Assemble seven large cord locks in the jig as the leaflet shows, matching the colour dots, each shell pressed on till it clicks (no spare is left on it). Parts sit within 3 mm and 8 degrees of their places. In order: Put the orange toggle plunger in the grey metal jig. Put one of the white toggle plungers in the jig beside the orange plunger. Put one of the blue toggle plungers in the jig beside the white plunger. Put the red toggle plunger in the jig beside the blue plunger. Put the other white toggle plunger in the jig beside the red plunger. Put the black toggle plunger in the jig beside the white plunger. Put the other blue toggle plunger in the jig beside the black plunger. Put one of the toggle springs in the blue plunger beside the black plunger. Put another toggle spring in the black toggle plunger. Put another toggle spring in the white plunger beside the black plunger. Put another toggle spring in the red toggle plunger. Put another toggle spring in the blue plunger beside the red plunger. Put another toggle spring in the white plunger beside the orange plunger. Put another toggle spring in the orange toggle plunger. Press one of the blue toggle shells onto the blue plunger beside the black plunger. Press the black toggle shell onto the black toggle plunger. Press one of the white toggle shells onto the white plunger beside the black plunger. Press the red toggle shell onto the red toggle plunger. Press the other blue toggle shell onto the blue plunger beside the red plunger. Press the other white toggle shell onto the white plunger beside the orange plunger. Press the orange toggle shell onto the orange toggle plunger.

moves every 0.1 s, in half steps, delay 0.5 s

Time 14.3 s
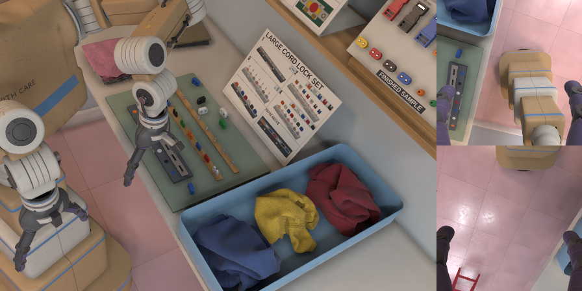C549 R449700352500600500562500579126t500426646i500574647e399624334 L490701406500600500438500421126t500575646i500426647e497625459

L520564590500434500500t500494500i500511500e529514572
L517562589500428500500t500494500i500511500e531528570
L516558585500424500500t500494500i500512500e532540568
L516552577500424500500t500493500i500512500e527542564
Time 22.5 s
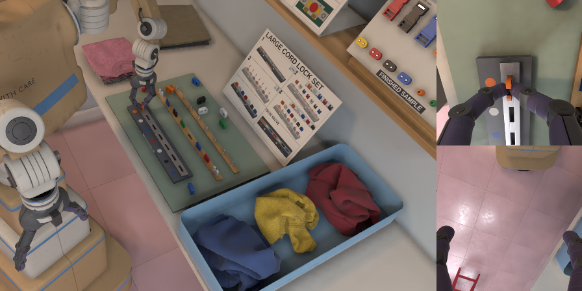C549 R449700352500600500562500579126t500426646i500574647e399624334 L470775528496600496585505553000t500509646i500492647e455661561

Lt500508500i500492500
Lt500505500i500494500
hold
L498494501
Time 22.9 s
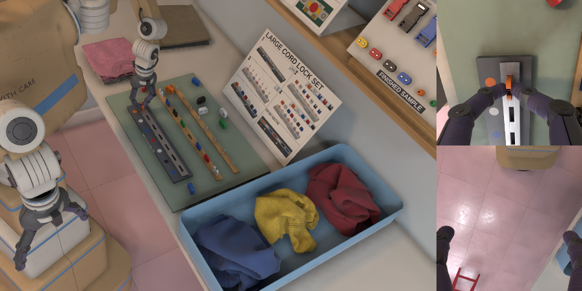C549 R449700352500600500562500579126t500426646i500574647e399624334 L470775528496600496585505553003t500510646i500490647e454661561

L499478503
L504460509
L518462536502500499500e476476503
L534476564503500498500
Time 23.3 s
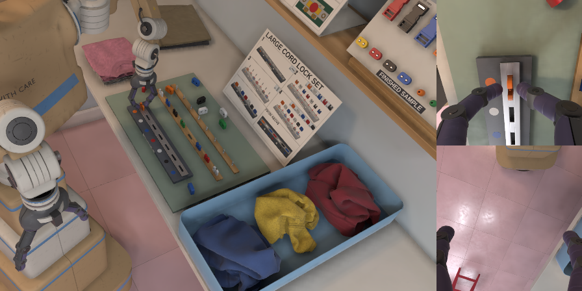C549 R449700352500600500562500579126t500426646i500574647e399624334 L470775528496600496585505553017t500517646i500484647e454661561

L543490582505500497500
L545498585504500495500
L540508574504500495500
L533514559e513516499
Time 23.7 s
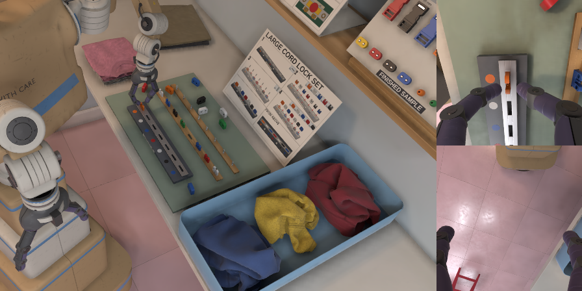C549 R449700352500600500562500579126t500426646i500574647e399624334 L472769531497600496585505553017t500517646i500483647e451657562

L518518536e513520499
L505516516
L500508504
L498502501502500499500
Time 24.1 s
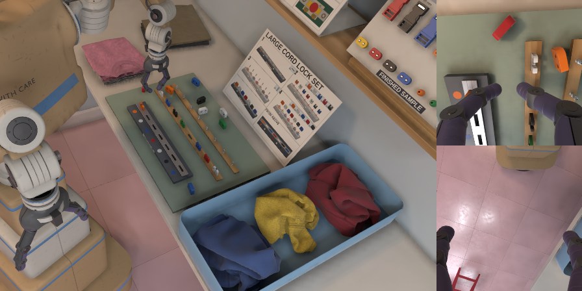C549 R449700353500600500562500579126t500426646i500574647e399624334 L481769548499600499585502553017t500517646i500483647e451655562

hold
hold
L499510498
L499524498
